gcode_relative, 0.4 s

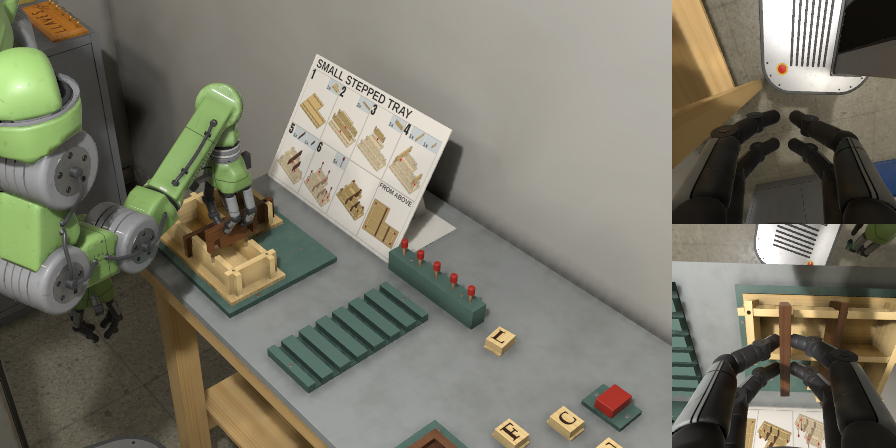R 406 52 935, 0 -2 -100, -31 95 -1, 6, tips 19 -10 146, 18 13 146, -18 12 146, -18 -10 146. L 134 195 631, 0 0 -100, -100 0 0, 9, tips 18 13 147, 18 -12 146, -18 -12 147, -18 13 146. Base. Camera 27 -1282 1980, 33 72 -61, 91 -41 0

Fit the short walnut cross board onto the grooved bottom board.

T1 G91 G1 X-1.6 Y5.3 Z-7.6 A-0.1 B-0.2 C-1.8 S0.0
T2 G91 G1 X0.0 Y0.0 Z0.0 A0.0 B0.0 C0.0 S9.6
